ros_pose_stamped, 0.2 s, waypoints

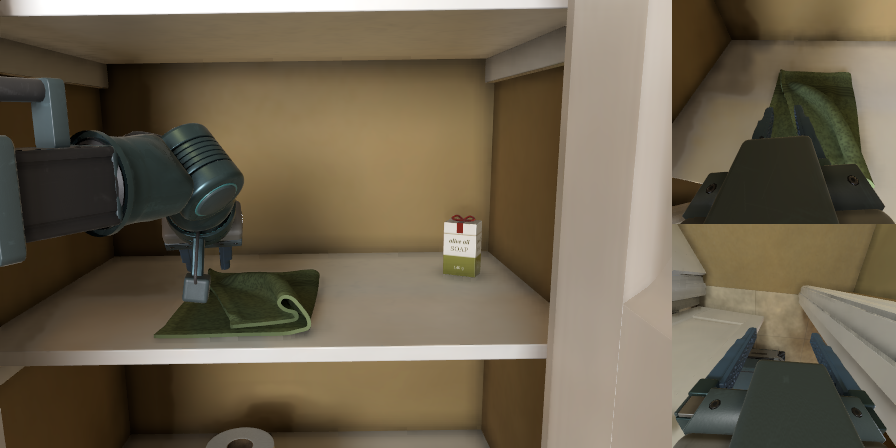R 793 -169 785, 0 0 -100, 0 -100 0, 80. L 268 807 892, -17 82 -55, 98 21 0, 30. Camera 432 131 1065, 0 98 -18, 100 0 -1
right_pose: {position: {x: 0.7934, y: -0.1693, z: 0.7851}, orientation: {x: 1.000, y: 0.000, z: -0.001, w: 0.001}}
right_gripper: {position: 0.0800}
left_pose: {position: {x: 0.2682, y: 0.8068, z: 0.8922}, orientation: {x: -0.553, y: -0.685, z: -0.300, w: 0.368}}
left_gripper: {position: 0.0299}

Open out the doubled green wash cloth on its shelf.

right_pose: {position: {x: 0.7933, y: -0.1693, z: 0.7845}, orientation: {x: 1.000, y: 0.000, z: -0.001, w: 0.000}}
left_pose: {position: {x: 0.2896, y: 0.7438, z: 0.8798}, orientation: {x: -0.545, y: -0.710, z: -0.270, w: 0.356}}
